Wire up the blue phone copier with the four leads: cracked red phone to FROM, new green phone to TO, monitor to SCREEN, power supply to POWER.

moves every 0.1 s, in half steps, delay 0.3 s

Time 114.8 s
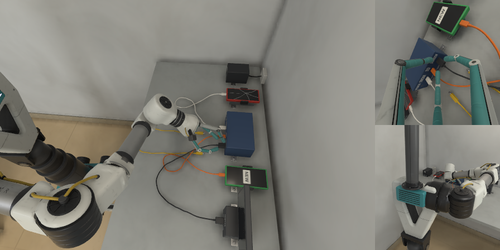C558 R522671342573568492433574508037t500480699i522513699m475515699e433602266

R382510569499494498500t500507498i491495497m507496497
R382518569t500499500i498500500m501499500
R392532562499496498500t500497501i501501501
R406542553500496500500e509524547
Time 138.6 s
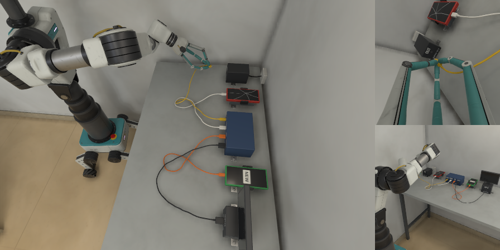C558 R516668450579561490439579507004t500495698i510503699m491504699e444585374

hold
hold
hold
R516514506
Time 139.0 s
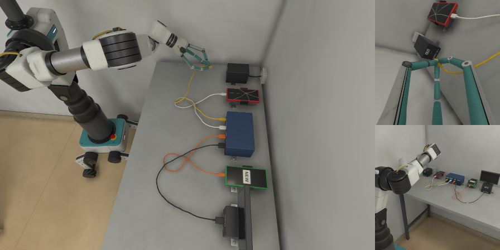C558 R516668450579561490439579507004t500495698i510503699m491504699e444585375

R533530509
R550544512
R554548512500498500500
R553540510
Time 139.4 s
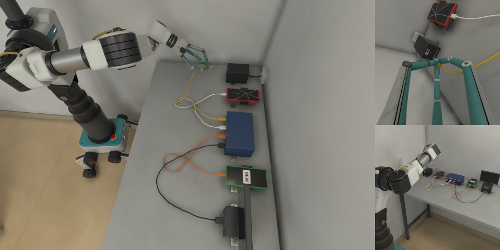C558 R516668450579561490439579507004t500495698i510503699m491504699e444586375

R549532506
R546518503t500506498i486496495m512494496
R538508500
R525500502
